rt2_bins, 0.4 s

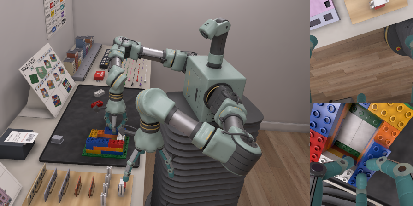R 450 5 80, 2 7 -100, -22 -97 -7, 22, tips 0 -22 146, 15 9 144, -15 9 144. L 386 420 207, 0 0 -100, 0 -100 0, 142, tips 0 82 147, 71 -41 147, -71 -41 147. Base. Camera 556 1134 843, -21 -85 -48, -98 20 8

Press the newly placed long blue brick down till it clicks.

0 136 98 177 126 128 147 160 128 122 128 136 133 129 121 132 127 129 128 127 128 128 128 0 128 128 128 128 128 128 128 128 128 128 128 128
